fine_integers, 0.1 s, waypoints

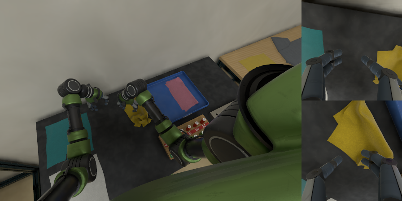R 500 -77 63, -1 -1 -100, -54 -84 1, 46, tips 0 -32 146, 12 31 147, -12 31 147. L 576 69 87, 0 -1 -100, 4 -100 1, 46, tips 0 32 145, 12 -31 146, -12 -31 147. Base. Camera 94 -29 821, 45 -22 -86, -43 -90 0
50013,-7727,6272,30042,-8802,-71,4586,0,-3212,14578,1152,3083,14682,-1151,3084,14692,57629,6921,8689,31340,665,8,4612,0,3210,14542,1151,-3116,14647,-1152,-3109,14696,0,0,0

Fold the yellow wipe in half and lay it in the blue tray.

54325,-6796,3391,28764,-12275,-5,4633,0,-3240,14582,1152,3053,14697,-1152,3052,14707,57892,9683,8719,31370,132,64,4563,0,3172,14578,1151,-3135,14736,-1151,-3097,14703,-12,71,4
